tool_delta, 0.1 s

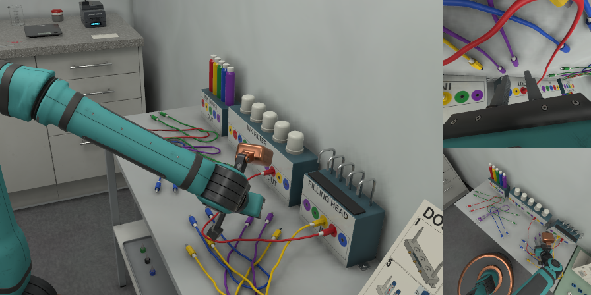R 73 652 926, 28 69 67, -92 0 38, 29. Camera 710, 1 46 89, 100 -2 0

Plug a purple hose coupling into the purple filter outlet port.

R510500532500499500500
